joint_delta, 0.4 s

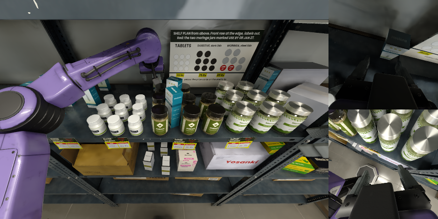R joints 137 106 99 124 -5 -142 52, 304 -393 1300, 43 30 -85, 58 -82 0, 82. L joints 123 15 82 66 -64 -95 85, 660 54 1325, 63 1 -77, 6 -100 3, 74. Torso joints 826. Base. Head 0 40. Camera 135 0 1551, 77 0 -64, 0 -100 0

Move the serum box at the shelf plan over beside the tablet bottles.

R500500502501503499503500 L441388525277442560334500 B500500500
